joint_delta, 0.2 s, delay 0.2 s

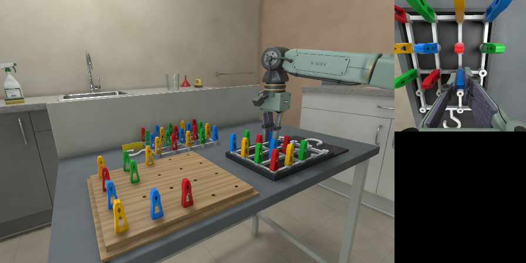R joints 53 99 -81 85 -81 99 -79, 782 -96 65, 0 0 -100, 92 39 0, 12. Torso joints 546. Camera 146 228 281, 96 -11 -27, -13 -99 -4

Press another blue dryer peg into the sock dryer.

R500499499501499499500522
